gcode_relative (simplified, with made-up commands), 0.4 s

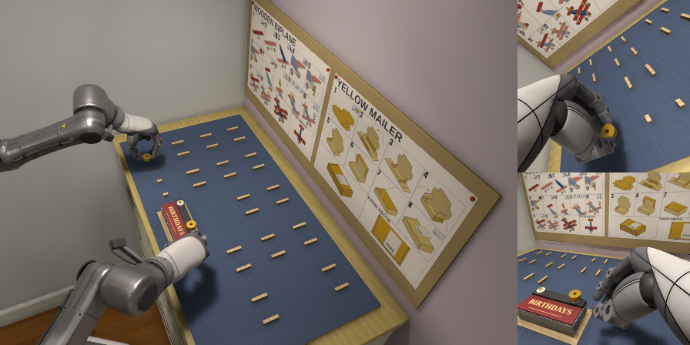R 441 -74 97, 28 58 -77, 96 -14 24, 4, tips 17 40 135, 25 60 136, 7 60 135, -11 43 72. L 497 278 73, 0 0 -100, -100 4 0, 17, tips 16 -33 134, 26 -66 136, 7 -66 135, -11 -45 63. Base. Camera 223 -576 868, 45 55 -70, 81 -58 7

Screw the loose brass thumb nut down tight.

T1 G91 G1 X-0.1 Y-0.8 Z0.0
T2 G91 G1 X0.3 Y-90.3 Z17.5 A0.0 B-0.1 C8.1 S1.1
T2 M100 (thumb) 0.0 -2.2 -0.1
T2 M100 (index) 0.3 1.4 0.0
T2 M100 (middle) -0.8 1.4 -0.8
T2 M100 (ring) -1.0 -1.1 -1.0
